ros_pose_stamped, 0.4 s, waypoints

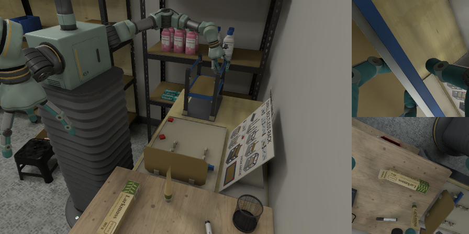R 308 -438 418, 0 0 -100, 0 100 0, 142, tips 0 -82 147, 71 41 147, -71 41 147. L 577 547 269, 38 4 -92, 92 7 38, 46, tips 0 31 146, 27 -15 146, -27 -15 147. Base. Camera 798 -715 781, -31 77 -57, 92 39 3
right_pose: {position: {x: 0.3075, y: -0.4376, z: 0.4182}, orientation: {x: 0.000, y: -1.000, z: 0.000, w: 0.001}}
right_gripper: {position: 0.1421}
right_thumb: {thumb_x: 0.0000, thumb_y: -0.0819, thumb_z: 0.1467}
right_index: {index_x: 0.0707, index_y: 0.0408, index_z: 0.1467}
right_middle: {middle_x: -0.0707, middle_y: 0.0408, middle_z: 0.1467}
left_pose: {position: {x: 0.5771, y: 0.5466, z: 0.2686}, orientation: {x: 0.667, y: 0.719, z: 0.147, w: 0.128}}
left_gripper: {position: 0.0456}
left_thumb: {thumb_x: 0.0000, thumb_y: 0.0307, thumb_z: 0.1465}
left_index: {index_x: 0.0268, index_y: -0.0153, index_z: 0.1464}
left_middle: {middle_x: -0.0267, middle_y: -0.0155, middle_z: 0.1467}
base: {forward: 0.0000, left: 0.0000, turn_left: 0.000}

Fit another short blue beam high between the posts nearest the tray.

right_pose: {position: {x: 0.3081, y: -0.4374, z: 0.4181}, orientation: {x: 0.000, y: -1.000, z: 0.000, w: 0.001}}
right_thumb: {thumb_x: 0.0000, thumb_y: -0.0818, thumb_z: 0.1467}
right_middle: {middle_x: -0.0707, middle_y: 0.0408, middle_z: 0.1468}
left_pose: {position: {x: 0.5654, y: 0.5456, z: 0.2953}, orientation: {x: 0.666, y: 0.720, z: 0.147, w: 0.128}}
left_gripper: {position: 0.0429}
left_thumb: {thumb_x: 0.0000, thumb_y: 0.0287, thumb_z: 0.1464}
left_index: {index_x: 0.0247, index_y: -0.0143, index_z: 0.1464}
left_middle: {middle_x: -0.0245, middle_y: -0.0144, middle_z: 0.1468}
base: {forward: 0.0000, left: 0.0001, turn_left: 0.000}
